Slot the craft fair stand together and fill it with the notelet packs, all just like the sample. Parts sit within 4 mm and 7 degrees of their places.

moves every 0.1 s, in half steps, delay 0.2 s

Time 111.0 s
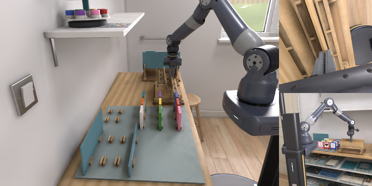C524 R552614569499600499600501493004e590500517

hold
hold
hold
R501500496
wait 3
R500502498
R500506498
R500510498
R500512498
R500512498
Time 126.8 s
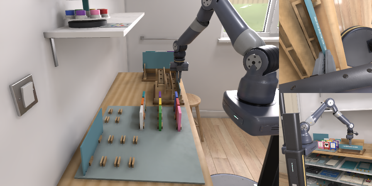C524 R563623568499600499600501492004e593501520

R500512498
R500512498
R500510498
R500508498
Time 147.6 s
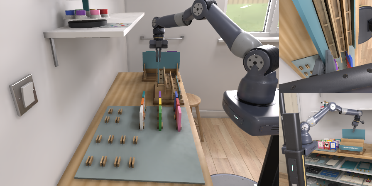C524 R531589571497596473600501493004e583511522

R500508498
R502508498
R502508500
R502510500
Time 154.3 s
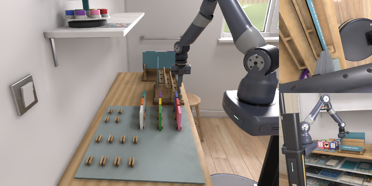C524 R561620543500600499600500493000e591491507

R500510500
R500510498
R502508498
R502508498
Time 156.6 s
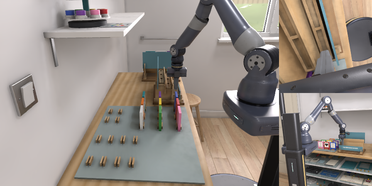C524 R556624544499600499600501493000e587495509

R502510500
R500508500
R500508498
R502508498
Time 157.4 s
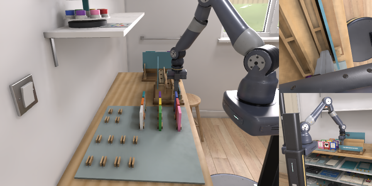C524 R556628543499600499600501493000e586497511

R502484498
R502464498
R500446498
R500438498
R499440494
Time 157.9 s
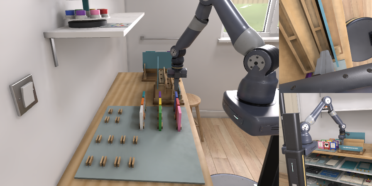C524 R556624543499600499600501493000e587495509

R496450485500500500526
R487458468
R475466452
R455476440
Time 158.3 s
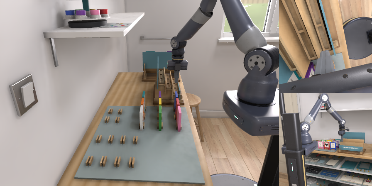C524 R556612542499600499600501493001e592488502

R437484437
R420492445
R412498454
R409508463
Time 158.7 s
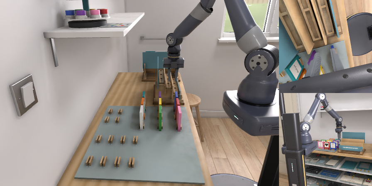C524 R546606530499600499600501493026e590484494

R408516467
R407522471
R411524474
R423524478
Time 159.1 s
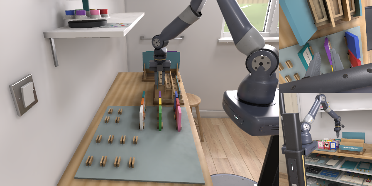C524 R526608521500600499600500493026e579490491

R438522482
R461516488
R481510493
hold
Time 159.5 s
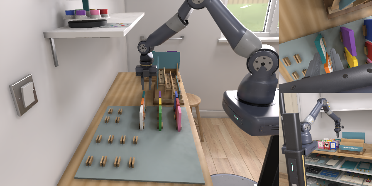C524 R509613516500600499600500493026e568499489

R500500500500500500500
hold
hold
hold
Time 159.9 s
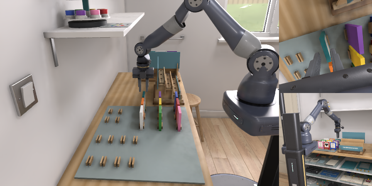C524 R507614515500600499600500493026e566501489

hold
R504498501
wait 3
R502514500
R502530500
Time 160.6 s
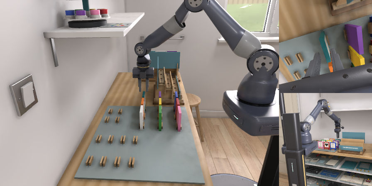C524 R507614515500600499600500493026e566501489

R502530500
R502520500
hold
R502502498
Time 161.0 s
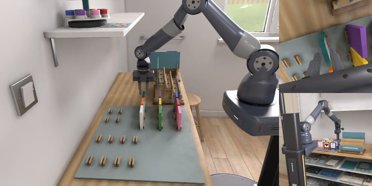C524 R507619515500600499600500493026e564503490

R500498500500500500483
hold
R502498500
hold
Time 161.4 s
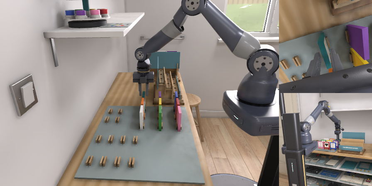C524 R507621515500600499600500493020e563504490

hold
hold
R502488498
R502474498
R502456500
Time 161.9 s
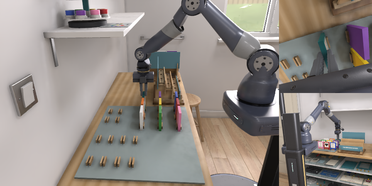C524 R507621515500600499600500493011e563504490

R502446500
R506436501
R514430500
R532426501
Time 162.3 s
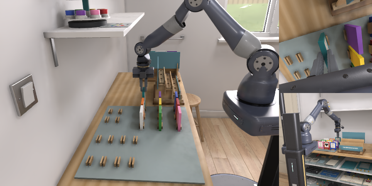C524 R507613515500600499600500493011e567500489

R550426502
R568424507
R579424512
R584428521
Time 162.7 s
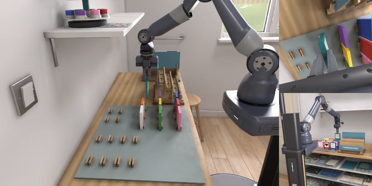C524 R513597515500600499600500493011e576490486

R580436531500498500500
R569444547
R557452562500500500500
R543462574
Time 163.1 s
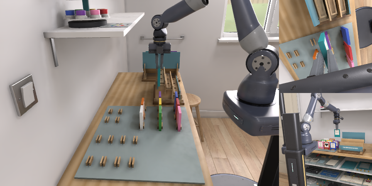C524 R530582520499600499600501493011e592479483

R530472578
R517480582500500500500
R511486585
R507492584
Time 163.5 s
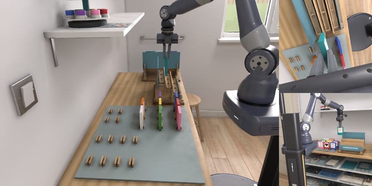C524 R540573535499600499600501493011e599478486

R503498585
R499504585
R497510585
R497514585502500502500
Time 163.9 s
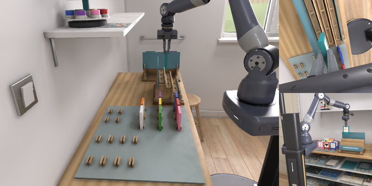C524 R541571554499600499600501493011e596483497

R494520586
R495528584
R493536580
R493542570
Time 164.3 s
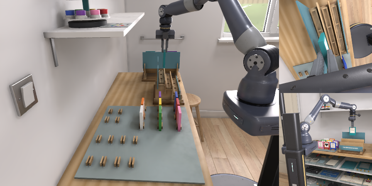C524 R540574573498600499600502494011e591493509

R495544556
R497536534
R500526514
R501514504
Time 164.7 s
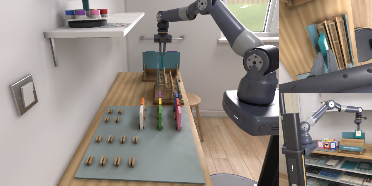C524 R538583588498600499600502493011e587507521

hold
R500498498
hold
hold
